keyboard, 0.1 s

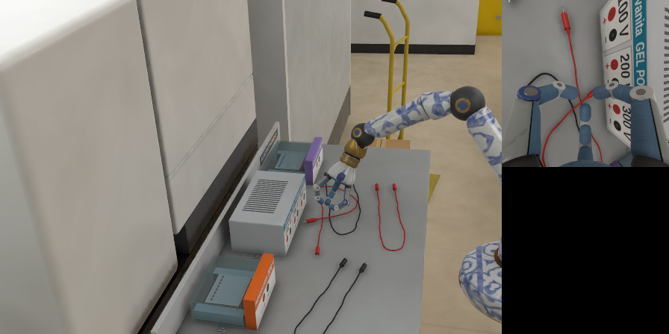R 162 1032 1664, -50 83 -26, -65 -16 74, 24, tips 0 -20 133, 18 10 133, -17 10 133. Base. Camera 1109, -3 47 88, 100 7 0

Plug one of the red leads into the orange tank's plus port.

> a3 f1 s9 i1 q6 x1
